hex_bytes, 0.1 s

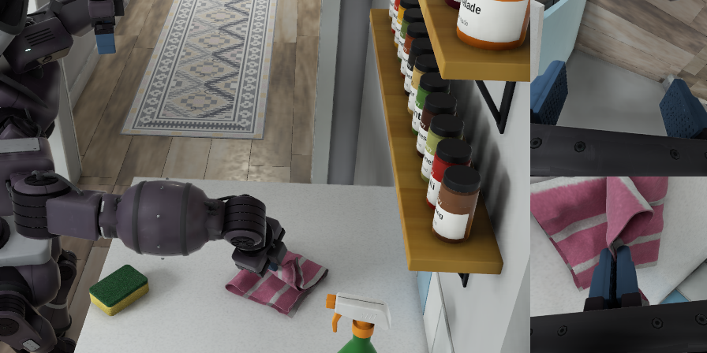R 14 917 983, 25 88 40, 43 -47 77, 3. L -359 721 1512, 0 100 0, -20 0 98, 94. Camera 990, 0 59 81, 100 -1 0

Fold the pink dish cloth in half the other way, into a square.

7FA86D7D085C812807FFF800800800800800800000
